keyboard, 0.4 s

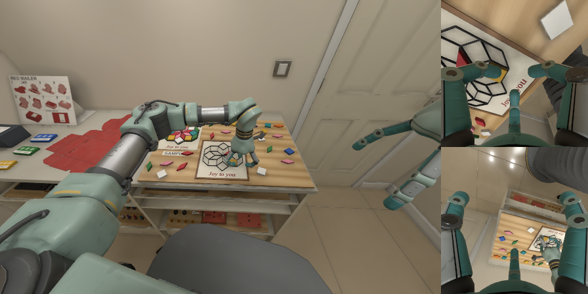R 337 226 170, 0 100 0, -96 0 27, 142, tips 0 -82 147, 71 41 147, -71 41 147. L 82 472 411, 0 100 0, 84 0 -55, 45, tips 0 31 133, 26 -15 133, -26 -15 133. Base. Camera 524, 0 68 73, 100 0 0

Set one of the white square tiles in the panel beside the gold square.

R> d1 L> d67 f18 s14 q7 z2
